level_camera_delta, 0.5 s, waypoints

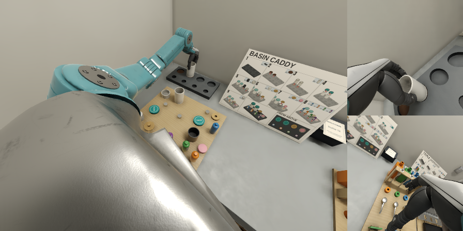R 536 337 -155, 1 100 0, 83 -1 56, 96, tips 15 -12 123, 21 106 124, 4 106 125. L 120 439 702, -1 100 1, -59 1 -81, 47, tips 15 -14 124, 21 -76 126, 4 -76 125. Base. Camera 538, 0 82 57, 100 0 0

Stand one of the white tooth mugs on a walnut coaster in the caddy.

R500500500 L500508500500500500486t500494500i500505499m500503499
